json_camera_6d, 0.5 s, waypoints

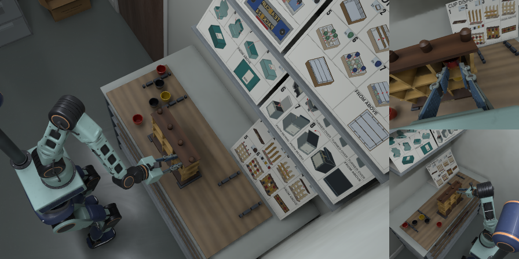R -77 137 1624, 69 -19 70, 54 78 -33, 30. Base. Camera 1744, 7 -42 -90
{"arm": {"position": [-0.077, 0.137, 1.624], "rotation": [0.481, -0.601, -0.638, 0.537, 0.778, -0.326], "gripper": 0.030}, "base": [0.000, 0.000, 0.000]}

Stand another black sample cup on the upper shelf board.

{"arm": {"position": [-0.162, 0.179, 1.595], "rotation": [0.733, -0.619, -0.280, 0.535, 0.780, -0.324], "gripper": 0.030}, "base": [0.000, 0.000, 0.000]}
